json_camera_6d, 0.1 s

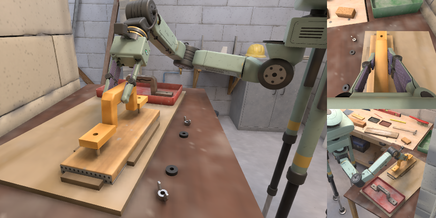R -106 -33 451, -19 93 -33, -97 -11 23, 27. Base. Camera 1169, 2 -92 -38
{"arm": {"position": [-0.106, -0.033, 0.451], "rotation": [-0.177, -0.359, -0.916, -0.966, -0.114, 0.232], "gripper": 0.027}, "base": [0.000, 0.000, 0.000]}

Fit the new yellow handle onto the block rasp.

{"arm": {"position": [-0.107, -0.031, 0.453], "rotation": [-0.178, -0.359, -0.916, -0.966, -0.114, 0.232], "gripper": 0.000}, "base": [0.000, 0.000, 0.000]}
